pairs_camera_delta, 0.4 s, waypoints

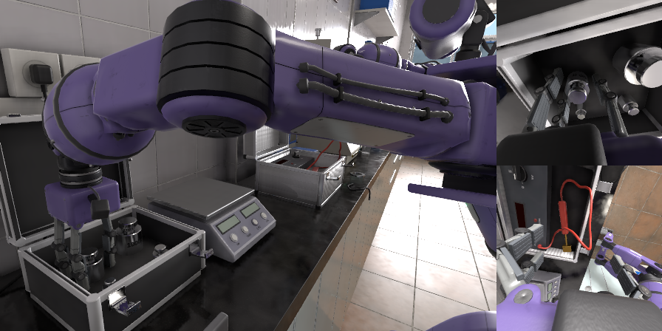R 304 -123 994, -3 96 27, 85 17 -50, 128. L -295 187 532, -4 96 27, 53 -21 82, 54. Camera 390, 4 -96 -27

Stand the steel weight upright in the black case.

R: position x=+0 y=+0 z=+0 | L: position x=+1 y=-32 z=-9 rotation rx=+0.0 ry=+0.0 rz=+0.1
